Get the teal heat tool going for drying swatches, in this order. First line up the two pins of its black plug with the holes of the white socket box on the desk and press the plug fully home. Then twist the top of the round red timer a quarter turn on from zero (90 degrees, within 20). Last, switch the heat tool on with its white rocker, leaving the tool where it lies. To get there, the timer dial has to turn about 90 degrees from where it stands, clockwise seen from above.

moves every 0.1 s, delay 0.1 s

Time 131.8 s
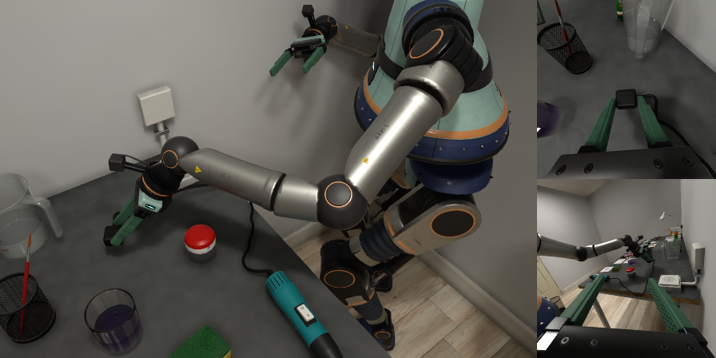C542 R507626485455507411417533545080e594650564 L418664388437577489482499598039e521619369

L511496510499492500500
L509495533500492500500
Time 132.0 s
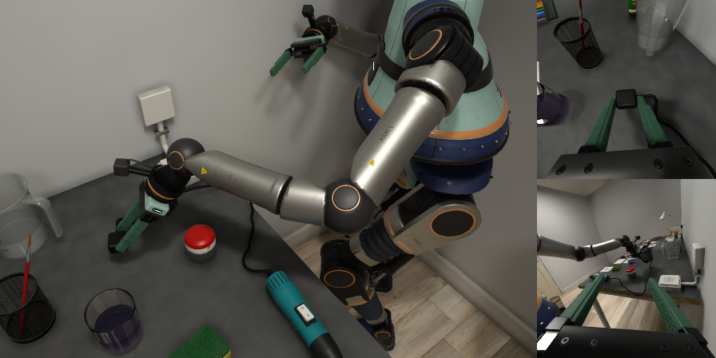C542 R507626484455507411417533545080e594650564 L421663387437576484476500597039e524618366

L508494546500492500500
L507494550500492500500e482515532
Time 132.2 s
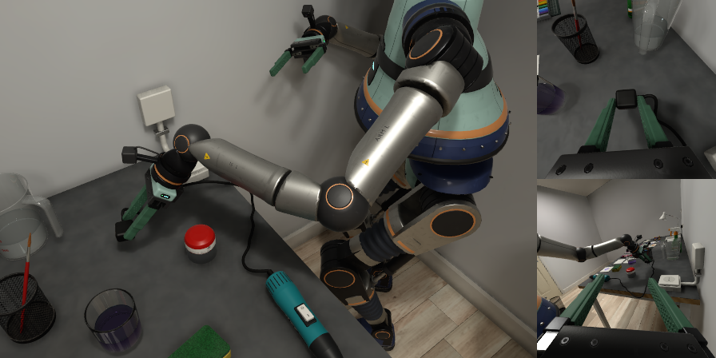C542 R507626485455507411417533545080e594650564 L423662395438576481470500595039e522620369

L507494551500492499500
L507494550500492500500
